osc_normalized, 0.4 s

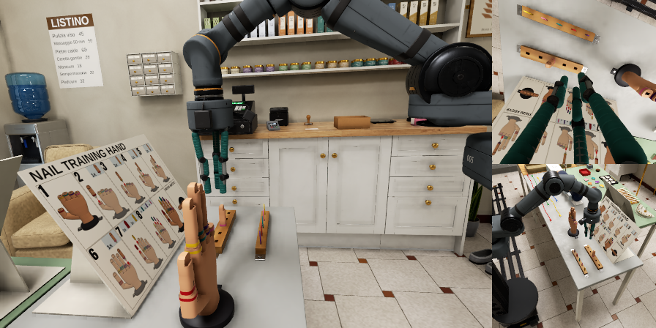R 662 -9 920, 0 -1 -100, -94 35 0, 26. Base. Camera 409 575 1127, 28 -93 -24, -96 -28 -4

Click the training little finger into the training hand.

[0.103, -0.369, -0.247, 0.000, 0.000, 0.000, 0.60, 0.000, 0.000, 0.000]
